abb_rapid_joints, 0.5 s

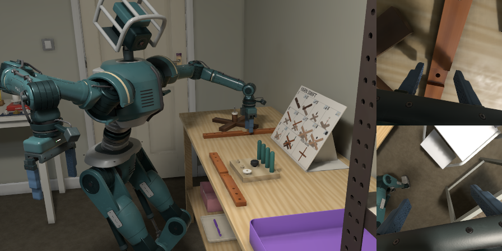R joints 45 123 -53 84 113 -89 -31, 196 -670 275, 0 0 -100, 0 -100 0, 110. L joints 61 82 -79 81 89 -71 28, 390 562 31, 1 0 -100, 50 -87 0, 56. Torso joints 366. Base. Camera 781 -1296 659, -35 89 -31, 93 36 -3
T_ROB_R: MoveAbsJ [44.8,122.8,-53.2,84.0,112.9,-89.1,-31.3], vmax, fine, tool0;
T_ROB_R: g_MoveTo 110.0;
T_ROB_L: MoveAbsJ [60.8,82.3,-79.2,80.8,89.0,-71.2,28.2], vmax, fine, tool0;
T_ROB_L: g_MoveTo 55.9;
Set_torso [366.3];
Set_base [0.0,0.0,0.0];

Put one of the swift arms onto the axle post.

T_ROB_L: MoveAbsJ [58.9,81.0,-80.0,79.3,89.0,-68.4,27.6], vmax, fine, tool0;
